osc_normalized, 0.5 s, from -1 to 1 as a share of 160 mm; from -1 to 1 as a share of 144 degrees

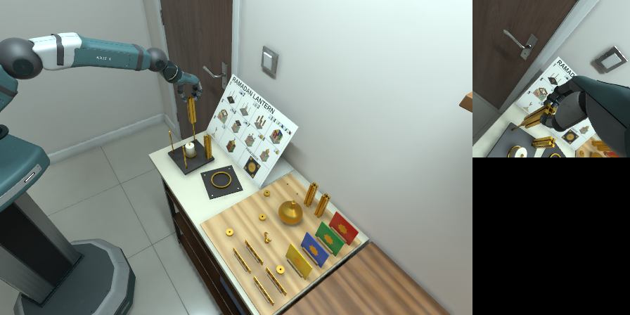R 429 635 263, -1 1 -100, 53 85 1, 17, tips 15 30 124, 24 62 125, 6 63 125. Base. Camera 953 -165 943, -25 63 -73, 92 40 3

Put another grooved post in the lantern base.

[0.000, 0.003, -0.204, 0.000, 0.000, 0.000, 0.95, 0.000, 0.000, 0.000, -0.002, -0.007, -0.003, 0.000, 0.000, 0.000, 0.000, 0.000, 0.000]
